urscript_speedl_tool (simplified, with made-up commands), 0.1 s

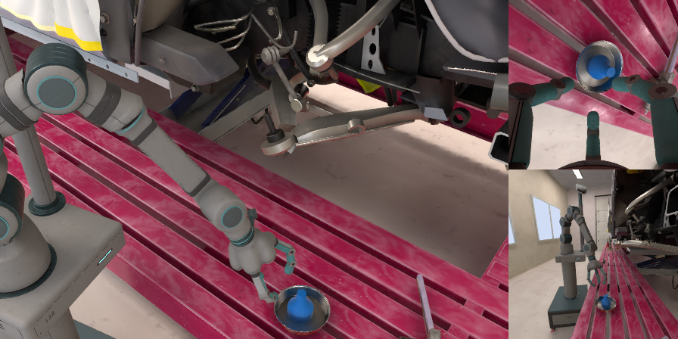R 49 1046 855, 40 91 6, 77 -30 -56, 67, tips 0 -44 179, 38 22 178, -37 21 179. Camera 1810, 0 63 78, 100 0 0

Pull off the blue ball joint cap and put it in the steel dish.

halt
